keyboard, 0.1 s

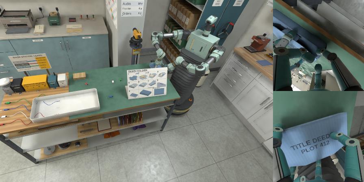R 362 1117 1425, 1 96 26, 43 -24 87, 126, tips 0 -99 137, 39 22 147, -60 35 146. L 456 1119 1345, -50 86 13, 83 51 -21, 10, tips 0 0 147, 17 -9 108, -16 -10 108. Base. Camera 1162, 7 74 66, 100 -10 0

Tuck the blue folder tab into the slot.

R> index 0 1 -1 middle 1 -1 0 L> z7
